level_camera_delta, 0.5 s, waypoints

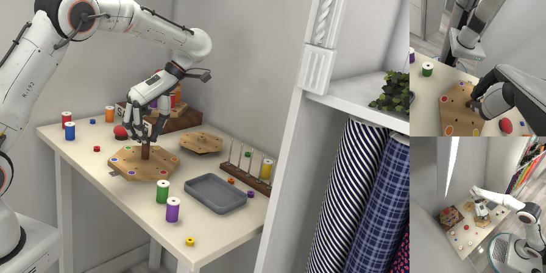R -110 493 1057, 0 100 0, -88 0 -47, 11, tips 21 47 176, 33 74 177, 10 85 178, -14 61 79, -31 59 72. Camera 587, 5 41 91, 99 -12 0

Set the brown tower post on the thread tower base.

R499500500501518500489t503526491i498492497m498479490r500500500l501499500
